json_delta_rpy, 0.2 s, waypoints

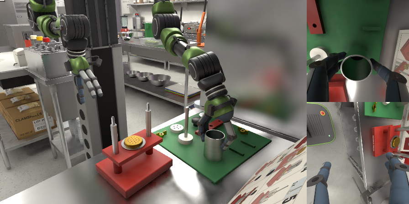R 224 -225 1037, 43 -1 -90, 90 -3 43, 126, tips 0 -75 146, 12 74 147, -12 74 147. L 608 -8 934, 0 0 -100, 99 -14 0, 51, tips 0 33 145, 12 -35 147, -12 -35 146. Camera 897 -526 1307, -68 62 -39, 67 74 -1

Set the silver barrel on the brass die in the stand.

{"right": {"position": {"x": 0.2, "y": 0.0, "z": -0.1}, "index": {"index_x": 0.0, "index_y": -0.1, "index_z": 0.0}, "middle": {"middle_x": 0.0, "middle_y": -0.1, "middle_z": 0.0}}, "left": {"position": {"x": -1.7, "y": -10.1, "z": 29.9}, "rotation": {"roll": 0.0, "pitch": 0.0, "yaw": -1.0}, "grip": 0.29, "thumb": {"thumb_x": 0.0, "thumb_y": -27.2, "thumb_z": -8.6}, "index": {"index_x": 0.0, "index_y": 22.9, "index_z": -5.4}, "middle": {"middle_x": 0.0, "middle_y": 23.0, "middle_z": -5.0}}}
